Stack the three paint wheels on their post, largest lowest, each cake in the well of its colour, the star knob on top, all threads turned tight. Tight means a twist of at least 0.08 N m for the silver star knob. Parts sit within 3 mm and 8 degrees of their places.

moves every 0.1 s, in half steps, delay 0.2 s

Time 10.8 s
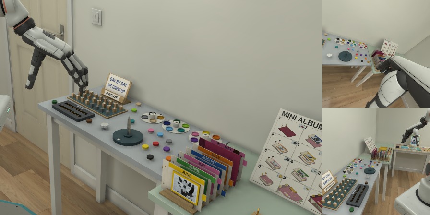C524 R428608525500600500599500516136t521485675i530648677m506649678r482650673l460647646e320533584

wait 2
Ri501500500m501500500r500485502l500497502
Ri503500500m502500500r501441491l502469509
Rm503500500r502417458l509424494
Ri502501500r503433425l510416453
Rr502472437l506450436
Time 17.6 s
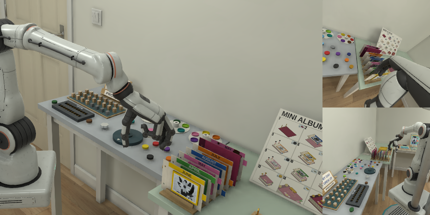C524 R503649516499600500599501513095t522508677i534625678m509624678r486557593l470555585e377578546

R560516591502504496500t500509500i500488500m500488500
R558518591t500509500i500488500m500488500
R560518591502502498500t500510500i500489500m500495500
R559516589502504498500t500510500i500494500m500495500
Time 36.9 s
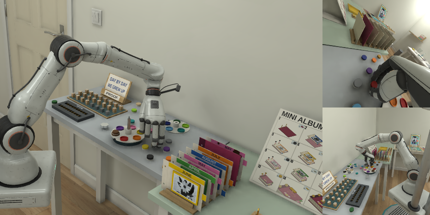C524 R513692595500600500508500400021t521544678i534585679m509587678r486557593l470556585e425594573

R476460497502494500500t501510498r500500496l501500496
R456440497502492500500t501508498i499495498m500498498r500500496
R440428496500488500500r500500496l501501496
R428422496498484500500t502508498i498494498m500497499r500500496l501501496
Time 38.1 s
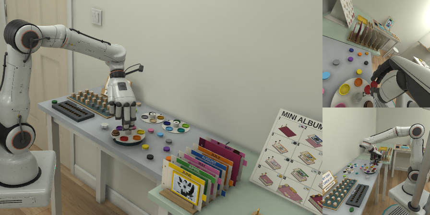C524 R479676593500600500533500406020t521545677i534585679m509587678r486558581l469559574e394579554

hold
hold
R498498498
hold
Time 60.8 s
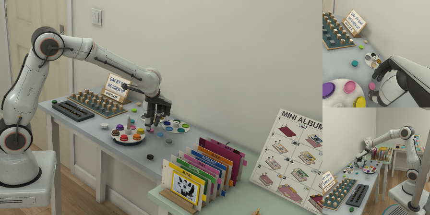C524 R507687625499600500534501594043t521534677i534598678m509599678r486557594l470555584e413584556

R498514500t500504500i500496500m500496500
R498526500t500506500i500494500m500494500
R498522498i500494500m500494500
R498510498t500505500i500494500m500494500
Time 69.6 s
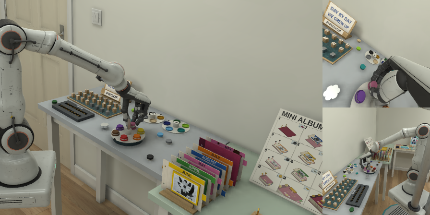C524 R485684621500600500571500571020t521545677i534585678m509587678r486561579l469560572e385578545

hold
hold
hold
Rt501504499i499497499m500499499
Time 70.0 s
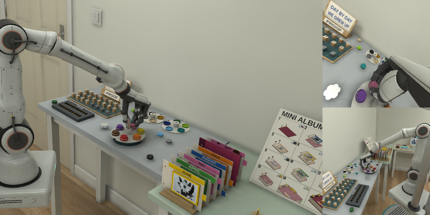C524 R485685621500600500571500571020t521545677i534585678m509587678r486561579l469560572e385578545

R500496498t501500500i500499500m500499500
Rt500499500i500501500m500501500
R500492498t500499500i500502500m500502500
R502474500500502500500t500498500i500502500m500503500
R510452503500504500500t500497500i500503500m500503500
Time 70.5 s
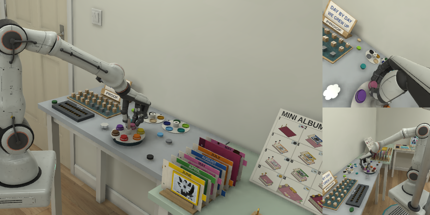C524 R485684620500600500571500571023t522543677i534586679m509588678r486561579l469560572e385578545

R535444516500512500500t500493500i500510500m500508500r500498505l501498504
R560450526500520500500t500492500i499511500m500509500l500499505
R580476533500526500500i499508499r500496506l500498504
R588502537500530498500r500498507l501497505
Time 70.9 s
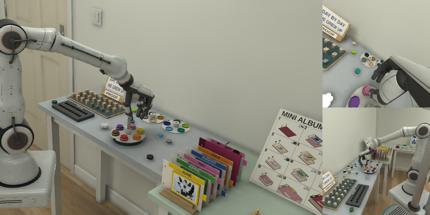C524 R491675623500600500576500565035t521538677i534594679m509594678r486559582l469558574e385578545

R590516539500532498500r500499506l502497505
R593518541500532498500r500501505l501500502
R593518541502530496500r500500503l501500503
R590518539502530496500i500499500r500500503
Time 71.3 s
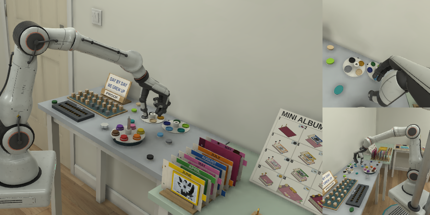C524 R510675632499600499588501547044t521534677i533599678m509599678r486557590l470555581e400580555

R588522537500530496500
R580526533500528496500l500500502
R558530525502520496500
R537528514502514496500
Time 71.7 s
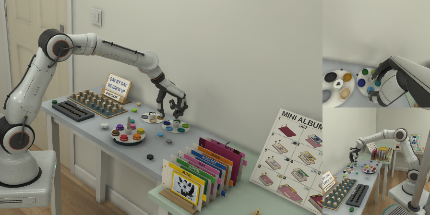C524 R530680641499600499597501526044t521534677i533598678m509599678r486557594l470555583e416588567

R516518505
hold
R500498498500500498500
hold
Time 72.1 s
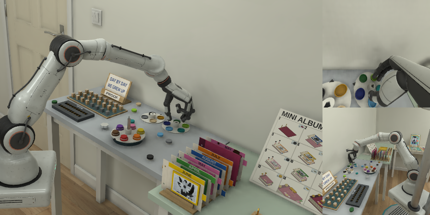C524 R537685644500600500599500517044t521534677i533598678m509599678r486557594l470555585e424594574

hold
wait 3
R496498498
hold
R498496498
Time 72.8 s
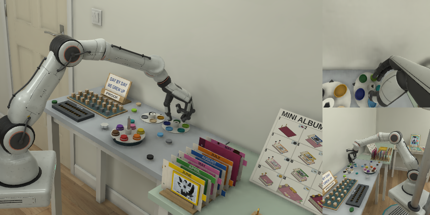C524 R537685644500600500599500517044t521534677i533598678m509599678r486557594l470555585e424594574

hold
hold
R500514496t500506499i500496500m500495500
R500528496
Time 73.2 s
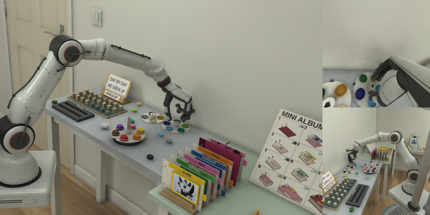C524 R537685644500600500599500517044t521534677i533598678m509599678r486557594l470555585e424594574

R500526496t500505500i500496500m500495500
R498510498t500503500i500496500m500495500
R498502498t500503500i500496500m500495500
Rt500504500i500496500m500495500
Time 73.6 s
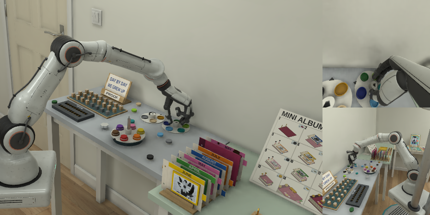C524 R537689644500600500599500517034t522539676i533594678m509594678r486557594l470555585e425595574

Ri500496500m500495500
Rt500503500i500496500m500495500
Rt500504500i500496500m500495500
R498494496t500499500i500496500m500500499
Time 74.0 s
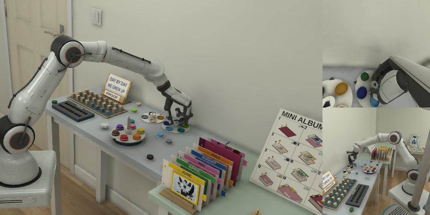C524 R537690644500600500599500517024t522543676i533589678m509587678r486557594l470555585e425595574

R494476494500496500500t500501500i500501500m500499499
R490456493500492500500t500507498i500499499m500496498r500500498l500500499
R481442485500482500500t501513497i499497499m499494499r500500496l501500496
R471440478500470500500t501515496i499494498m499493498r500500496l501501496
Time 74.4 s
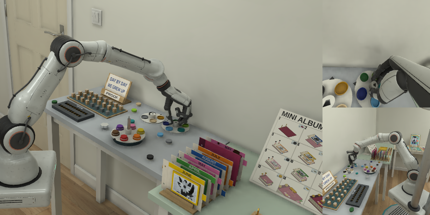C524 R537688643500600500598500518022t522543677i534586678m509586678r486557594l470555585e424594574

R464448474502464500500i499493498m499493497r500500496l501501496
R460460474502464502500i499492498m500492497r500500496l501501496
R460470472500464502500t501513496r500501496
R460474472500462502500r500501496l500501497
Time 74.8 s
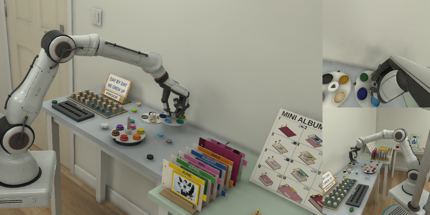C524 R531677639501600500593499537018t522546676i534586678m508584678r486557589l470556580e418588567

R462476472500462502500t501514496r500501496l500501497
R460476472500462502500
R460476472500464502500r499501497l500501497
R460478472500464502500
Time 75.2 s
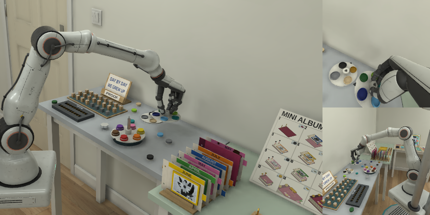C524 R523671634501600499579500562018t522546676i534586678m509584678r486558584l470558576e411584560

R460478472502462504500r499502498l500501498
R460476472500462504500
R460476472500462502500
R460476474500462502500r500502499
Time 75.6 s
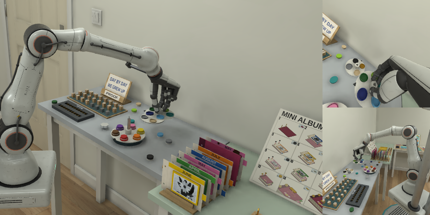C524 R515666628501600500559499581018t522546676i534585678m509584678r486559581l469559573e407582555

R462478474500464504500
R462478474500464504500
R462476472500462502500
R460476472498462502500
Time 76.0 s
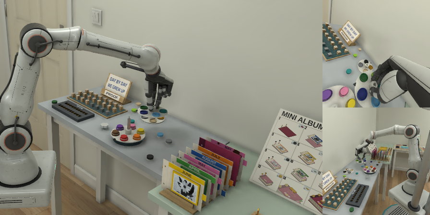C524 R506662623501600500533499594018t522546676i534585678m509584678r486561580l469559572e404581552

R460478472498462504500
R460478472498462504500
R460478472498462504500
R460478474498462504500
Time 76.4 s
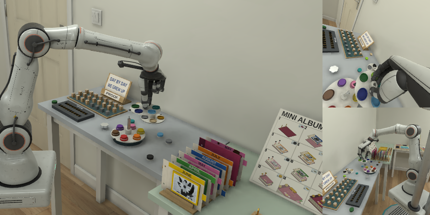C524 R498657617502600500506500600018t522546676i534585678m509584678r486561580l469559572e403580550

R462484474498464504500
R462490474498464504500
R460504474498462504500
R464520476498466504500
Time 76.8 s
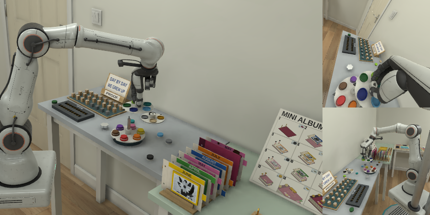C524 R490653612502600500478500597018t522546676i534585678m509584678r486561580l469559572e403580550

R475538481498476504500
R485546489498488502500
R494532494498494502500
R496508498
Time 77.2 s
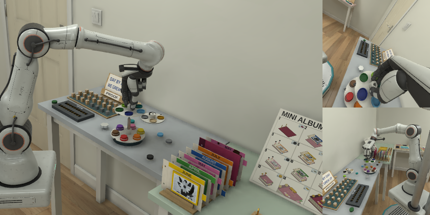C524 R483657607501600501455500589018t522546676i534585678m509584678r486561580l469559572e404580550

hold
hold
R500502498504510504500
R500506498506520506500
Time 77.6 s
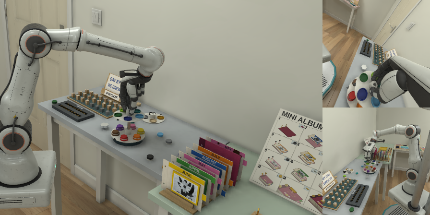C524 R482661606500600500453500588018t522546676i534585678m509584678r486561580l469559572e405581550

R500508498506514502500
R498508498
R498510498500500500500
R498510498
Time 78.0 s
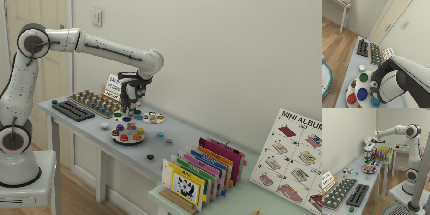C524 R482662607498600503461496592018t522546676i534585678m509584678r486561580l469559572e404580549

R498510498
R498508498
R500504498
hold
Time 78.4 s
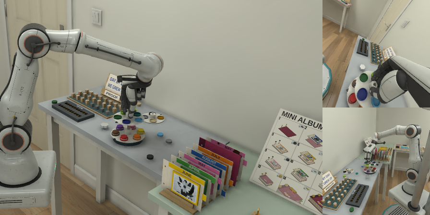C524 R482665607498600503461496592018t522546676i534585678m509584678r486561580l469559572e404581549

hold
hold
R498512498
R498528498
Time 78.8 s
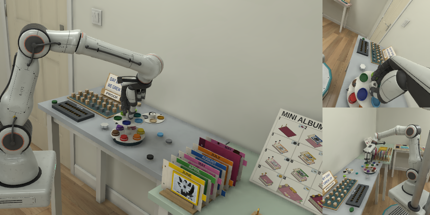C524 R482666607498600503461496592018t522546676i534585678m509584678r486561580l469559572e404581549

R498542500
R498542498
R498536498
R498526498
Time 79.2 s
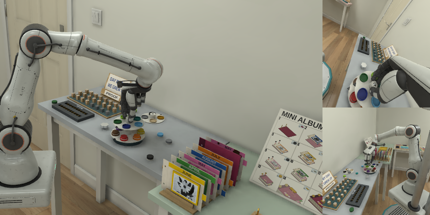C524 R482671607498600503461496592018t522546676i534585678m509584678r486561580l469559572e406581550

R498512498
hold
hold
Rt500507499i499496499m500497499
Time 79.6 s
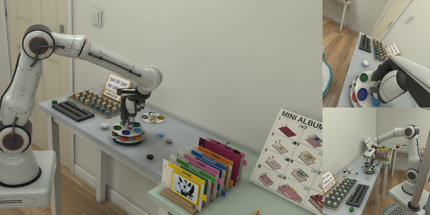C524 R482678607498600503461496592018t522546676i534585678m509584678r486561580l469559572e407581550

R500496498t500499500i500499500m500499500
Ri500501500m500501500
R498492498t500499500i500502500m500502500
R498470500t500499500i500503500m500502500
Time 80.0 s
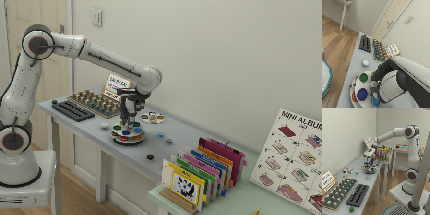C524 R482677607498600503461496592019t521545677i534586678m509584678r486561580l469559572e407581550

R498446506500502498500t500498500i500503500m500503500
R499428520500506498500t500492500i500508500m500511500r500497504l500498504
R500424538500512500500t500492500i500509500m500511500r500496505
R502442566500518500500r500498508l501497505
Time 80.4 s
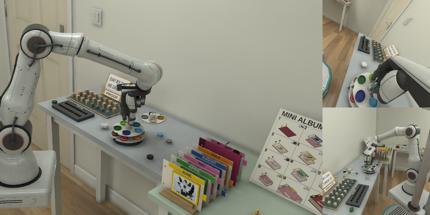C524 R482671607499600503461496592024t521543677i534589678m509587678r486561580l469559572e405581550

R501474588498524500500r500499505l501499507
R502504598498526500500r500500504l501499505
R502526596502526498500r500500503l501500505
R504538594502526496500r500500503
